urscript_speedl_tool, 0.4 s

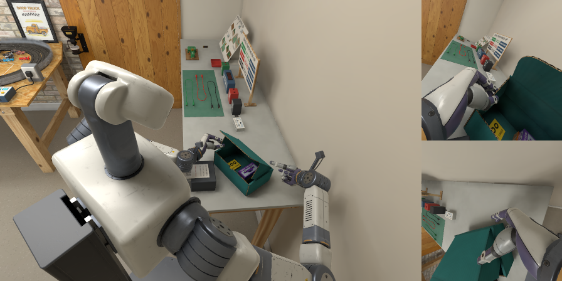R 332 775 637, -70 31 65, 61 72 32, 96, tips 15 -11 124, 24 105 125, 6 104 126, -10 40 66, -22 39 60. L 95 784 772, 91 34 25, 20 18 -96, 1, tips 15 -36 125, 24 -54 127, 7 -50 123, -10 -43 56, -22 -42 51. Base. Camera 915, 4 71 71, 100 -5 0

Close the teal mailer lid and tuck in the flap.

speedl(in_tool([0.024, 0.019, 0.032, 0.27, -0.08, 0.09]), a=5) # right
rq_move(0) # right
set_thumb([0.000, 0.000, 0.000]) # right
set_index([0.000, 0.000, 0.000]) # right
set_middle([0.000, 0.000, 0.000]) # right
set_ring([0.000, 0.000, 0.000]) # right
set_little([0.000, 0.000, 0.000]) # right
speedl(in_tool([0.000, 0.000, 0.000, 0.00, 0.00, 0.00]), a=5) # left
rq_move(255) # left
set_thumb([0.000, 0.000, 0.000]) # left
set_index([0.000, 0.000, 0.000]) # left
set_middle([0.000, 0.000, 0.000]) # left
set_ring([0.000, 0.000, 0.000]) # left
set_little([0.000, 0.000, 0.000]) # left
set_base([0.000, 0.000, 0.000])
